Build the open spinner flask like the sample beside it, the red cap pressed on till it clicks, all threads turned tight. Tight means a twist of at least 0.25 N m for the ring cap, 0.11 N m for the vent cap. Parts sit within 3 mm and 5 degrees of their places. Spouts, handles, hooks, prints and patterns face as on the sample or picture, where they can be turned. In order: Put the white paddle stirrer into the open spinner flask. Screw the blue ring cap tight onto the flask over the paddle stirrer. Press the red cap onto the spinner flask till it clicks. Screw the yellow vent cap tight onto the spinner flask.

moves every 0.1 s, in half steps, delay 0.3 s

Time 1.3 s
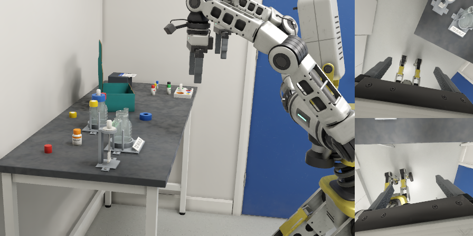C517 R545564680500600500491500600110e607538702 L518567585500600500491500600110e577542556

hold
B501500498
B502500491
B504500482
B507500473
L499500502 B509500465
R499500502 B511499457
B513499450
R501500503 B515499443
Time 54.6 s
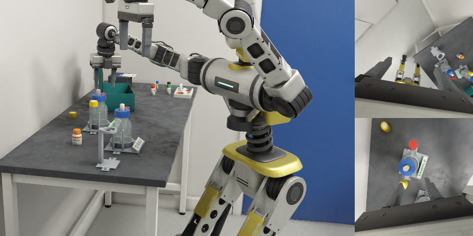C517 R432602697495599512592500539054e488574731 L476546556500600500445500583110e541521560

R428520576511498505500
R429528574511498505500
R430538572511500505500
R433548569509500505500
R440560561509500505500
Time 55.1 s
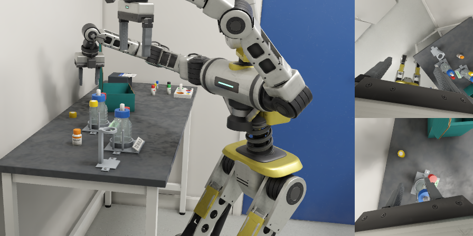C517 R413606718492597521592500539054e483574728 L476546556500600500445500583110e541521560

R448572554509500505500
R458582544506498505500
R468588533504498505500
R479578519
R489558508
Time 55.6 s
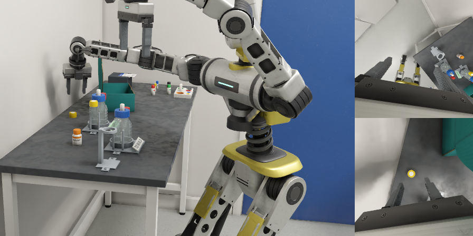C517 R398624734489596527592500539054e476577722 L476546556500600500445500583110e541521560

R496536503502500501500 L500500500
R499520502
R500510500
hold
hold
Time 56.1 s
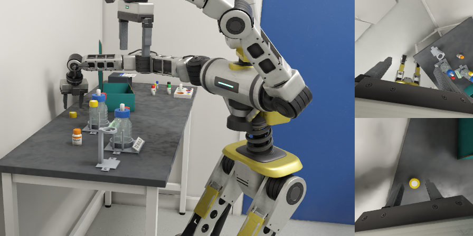C517 R395638736488595529592500539054e474580720 L476546556500600500445500583110e541521560

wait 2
R498518499
R499536497
R499536497
R498524499
R500512500
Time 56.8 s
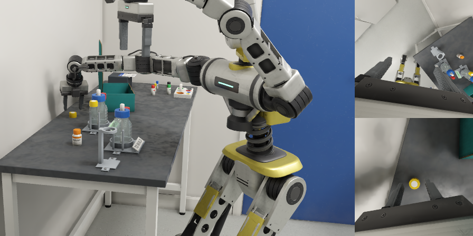C517 R395641736488595528592500539054e473581719 L476546556500600500445500583110e541521560

hold
hold
R500500500500500500460
R500500500500500500460
R500502500500500500460
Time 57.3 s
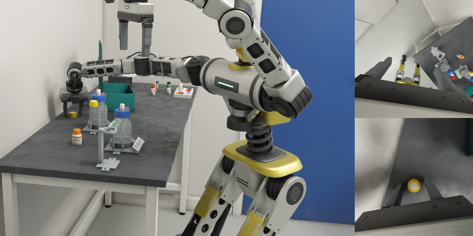C517 R395645736488595529592500539054e473582719 L476546556500600500445500583110e541521560

R500502500500500500490
R500502500500500500490
R500502500500500500490
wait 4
R501480498
R502454496500498500500
R505426491500494500500
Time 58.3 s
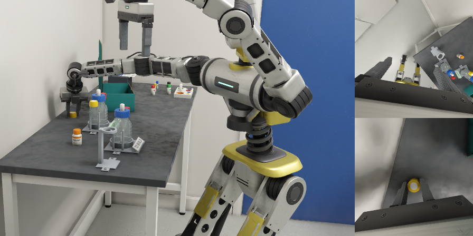C517 R395645736488595529592500539031e473582719 L476546556500600500445500583110e541521560

R510410480500486500500
R520406465500476500500
R526408453500468500500
R534416439500460500500
R539426428498452499500
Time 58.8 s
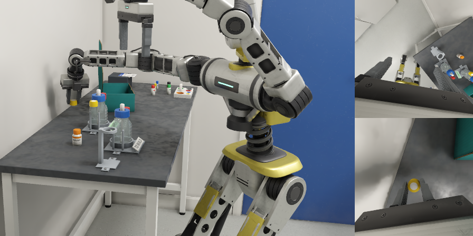C517 R397625731484595527587500549031e478577724 L476546556500600500445500583110e541521560

R543436421499446497500
R545446415501442498500
R550454411500440500500e518498514
R552460407498440499500e511502510
R552466403499438497500e504502505
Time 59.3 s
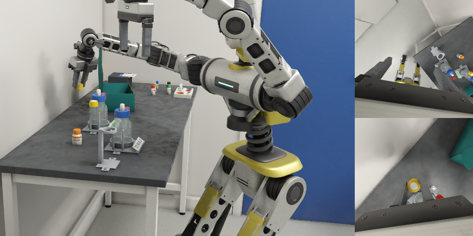C517 R408605712474595518556500583031e486573730 L476546556500600500445500583110e541521560

R553470401499436497500
R555476400499434497500
R558482399498432499500
R556486398498432499500
R557488397499432497500
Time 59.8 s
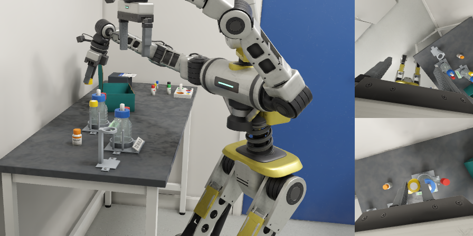C517 R423596686469595501500499600031e488574731 L476546556500600500445500583110e541521560

R559492398499434497500
R561498398498434499500
R561504398498432499500
R560510400498434499500
R560518405500436500500e459498461
